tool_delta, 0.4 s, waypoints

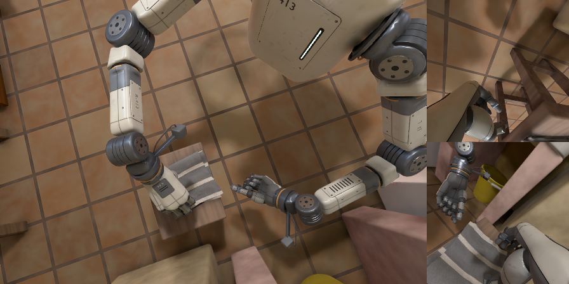R -91 613 -31, 2 100 -4, 57 -5 -82, 60, tips 15 9 124, 21 84 126, 4 84 125, -13 85 122, -28 86 110. L 63 708 -31, -95 16 25, -20 -97 -12, 7, tips 15 -31 124, 16 -62 125, 6 -44 74, -10 -40 66, -21 -39 59. Camera 977, -1 99 16, 100 1 0

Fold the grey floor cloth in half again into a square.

R501502505500500500501t500500500i500500500m500500500r500500500 L500500500500500500501t500501500i500500500m500500499r500500499l501500500
